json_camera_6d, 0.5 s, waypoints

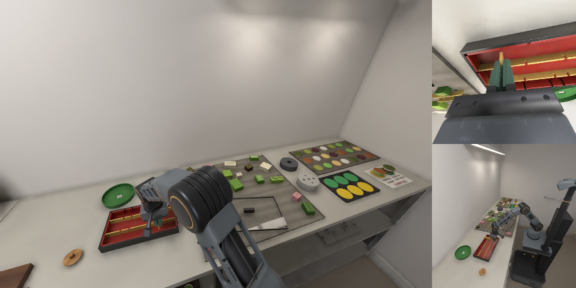R -240 320 677, -1 84 55, -96 14 -24, 3. Base. Head -18 31. Camera 691, 0 -86 -51
{"arm": {"position": [-0.240, 0.320, 0.677], "rotation": [0.275, 0.531, -0.802, -0.961, 0.141, -0.236], "gripper": 0.003}, "base": [0.000, 0.000, 0.000], "head": [-0.318, 0.540]}

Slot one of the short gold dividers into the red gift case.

{"arm": {"position": [-0.241, 0.326, 0.680], "rotation": [0.269, 0.530, -0.804, -0.963, 0.136, -0.233], "gripper": 0.000}, "base": [0.000, 0.000, 0.000], "head": [-0.318, 0.540]}
